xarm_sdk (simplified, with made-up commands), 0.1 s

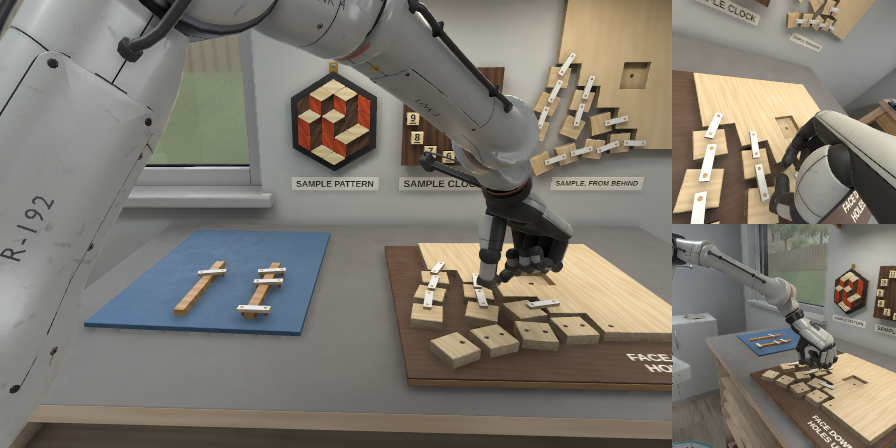R 373 -638 63, 2 6 -100, 34 -94 -5, 4, tips 24 48 155, 26 85 157, 9 62 105, -14 57 93, -30 56 85. Base. Camera -145 -185 389, 90 -28 -32, -30 -95 -1
arm.set_servo_cartesian([373.1, -638.0, 62.6, -177.1, -2.3, 20.0])
arm.set_gripper_position(23)
arm.move_thumb(24.4, 48.3, 154.6)
arm.move_index(25.6, 84.9, 156.6)
arm.move_middle(8.9, 61.8, 105.3)
arm.move_ring(-14.1, 56.8, 93.4)
arm.move_little(-29.9, 55.8, 84.7)
base.move(0.0, 0.0, 0.0)

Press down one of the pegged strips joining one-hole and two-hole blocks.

arm.set_servo_cartesian([380.4, -631.2, 62.2, -177.1, -1.3, 10.7])
arm.set_gripper_position(21)
arm.move_thumb(24.3, 48.0, 154.6)
arm.move_index(25.6, 84.4, 156.4)
arm.move_middle(9.0, 62.2, 105.6)
arm.move_ring(-14.1, 56.7, 93.4)
arm.move_little(-29.8, 55.8, 84.2)
base.move(-0.1, 0.0, 0.0)
